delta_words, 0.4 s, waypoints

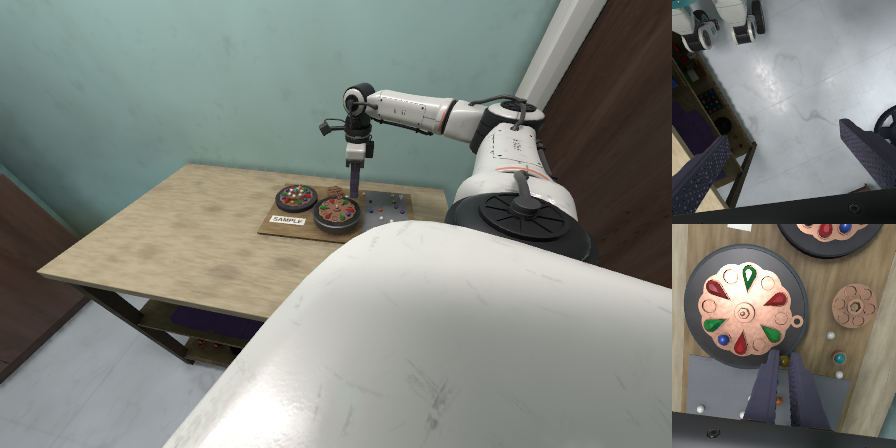R 56 401 576, 1 100 0, 13 0 99, 12. L -453 27 -183, 0 100 0, -49 0 -87, 128. Base. Head -61 43. Camera 482, 0 68 73, 100 0 0

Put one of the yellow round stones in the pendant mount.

R left 47 near 4 cw 1 close 3 B500500500
